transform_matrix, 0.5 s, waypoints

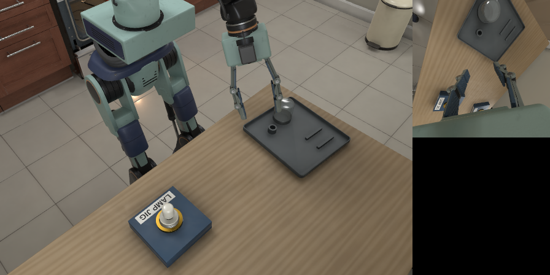R 502 -14 154, 39 -2 -92, 66 70 26, 70. Base. Camera 842 -527 729, -47 46 -75, 71 71 -1
matrix: -0.641 0.663 0.386 0.502 0.713 0.701 -0.021 -0.014 -0.285 0.262 -0.922 0.154; gripper: 0.070
base: 0.000 0.000 0.000

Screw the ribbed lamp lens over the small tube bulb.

matrix: -0.984 -0.008 0.176 0.494 -0.008 1.000 0.001 0.071 -0.176 0.000 -0.984 0.132
